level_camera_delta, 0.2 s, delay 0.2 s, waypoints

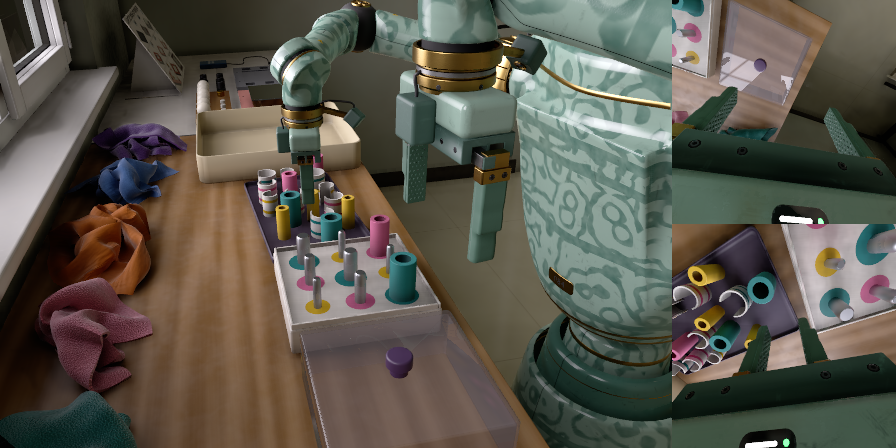R -58 418 908, 1 100 0, 7 0 -100, 36. L 93 243 469, 0 100 0, 34 0 -94, 110. Base. Camera 552, -1 47 88, 100 2 0

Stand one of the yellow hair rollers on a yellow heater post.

R450529564501502500500 L500500500 B500501500
